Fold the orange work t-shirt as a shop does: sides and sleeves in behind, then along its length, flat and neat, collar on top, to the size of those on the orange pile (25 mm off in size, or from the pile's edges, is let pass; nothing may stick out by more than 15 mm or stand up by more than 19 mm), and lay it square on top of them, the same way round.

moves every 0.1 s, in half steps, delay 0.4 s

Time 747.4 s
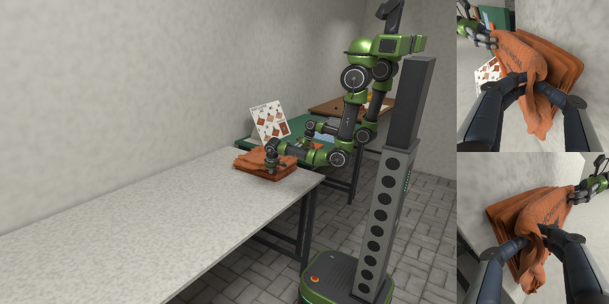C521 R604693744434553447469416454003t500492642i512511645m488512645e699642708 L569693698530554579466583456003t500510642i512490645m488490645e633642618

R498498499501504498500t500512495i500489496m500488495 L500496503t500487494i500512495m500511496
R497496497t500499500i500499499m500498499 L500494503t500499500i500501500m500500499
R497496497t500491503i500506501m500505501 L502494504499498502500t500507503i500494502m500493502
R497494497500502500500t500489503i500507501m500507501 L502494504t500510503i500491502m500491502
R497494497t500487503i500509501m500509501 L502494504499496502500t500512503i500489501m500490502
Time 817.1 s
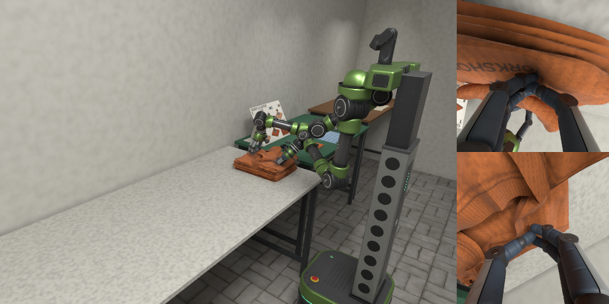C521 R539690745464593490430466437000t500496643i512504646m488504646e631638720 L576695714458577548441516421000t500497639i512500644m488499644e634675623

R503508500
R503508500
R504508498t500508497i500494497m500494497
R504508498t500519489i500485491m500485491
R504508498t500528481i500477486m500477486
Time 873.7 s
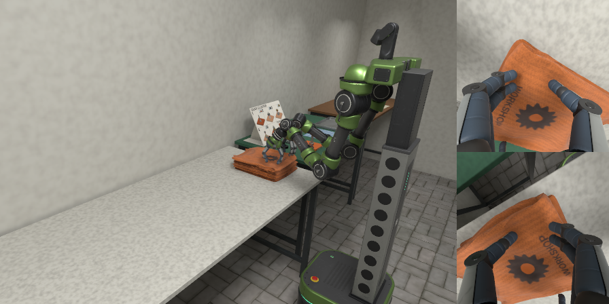C521 R595687746500600499548500412051t500466646i512534647m488534647e680666709 L566687706500600500402500519051t500534645i512467646m488466647e625667636

R539492523513500516500 L487492454513502516500
R530496518513500516500 L489494464513502516500
R521500513514500515500 L493498475510500516500
R512508508509500511500 L496506486508500512500
R506516502 L499518492
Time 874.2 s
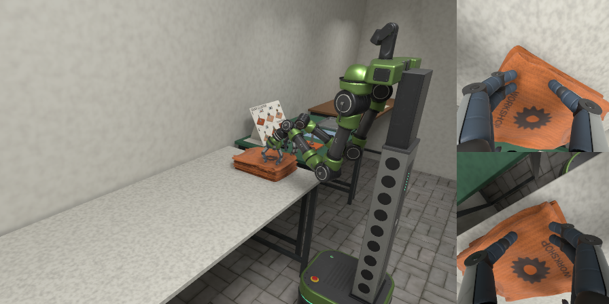C521 R599686749494600504548506413051t500466646i512534647m488534647e685668709 L564686701495600504402494519051t500534645i512467646m488466647e627668631

R503528500 L501528496
R503536500 L501536498
R501536498 L501536498
R503530500 L503530500
R501518498 L501518498
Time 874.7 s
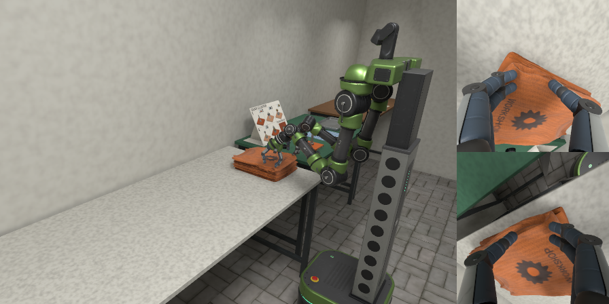C521 R603687751486598510547516413051t500466646i512534647m488534647e694669706 L563687697486598510403484519051t500534645i512467646m488466647e632670623

R503506500
R503488500i500501500 L500490500
R502472501 L500472500
R499458504 L499456502
R499454507 L497450503
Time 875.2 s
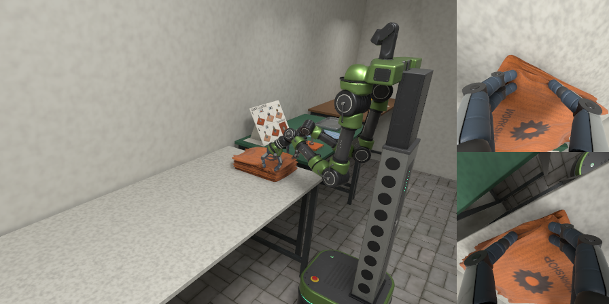C521 R603693751486598510547516413050t500466646i512533647m488533647e697670705 L562693697486598510403484519050t500534645i512467646m488467647e633670621

R503466518493496502500 L491456508502500494500
R508484531489494504500 L483464517506500487500
R512500550483490504500 L473474525510500482500
R516512561482490506500 L464480532511500481500
R514516563481490507500 L463484534511502481500
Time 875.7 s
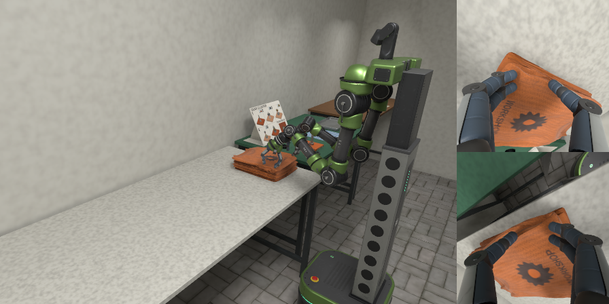C521 R603687752486598510547516413050t500466646i512533647m488533647e694669706 L562687697486598510403484519050t500534645i512467646m488467647e632670623

R513518556482490506500 L464484530509502481500
R504518541 L470486522507502482500
R499520526 L473486516505502485500
R495526515 L477488509503502487500
R495530509500500500500 L476486503503502487500
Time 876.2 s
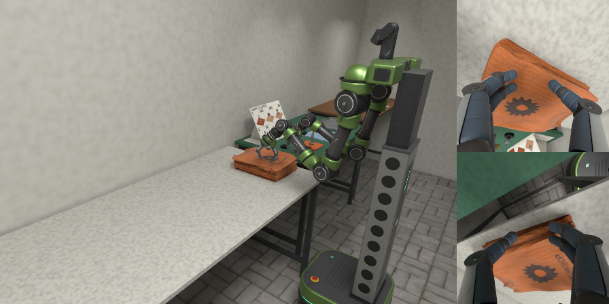C521 R605688763482598497553507415050t500466646i512533647m488533647e693669709 L556682704499599517402496518050t500534645i512467646m488467647e624668631

R495534506 L477488499503502487500
R495534506 L480490496503502487500
R497524503 L487494497
hold
hold
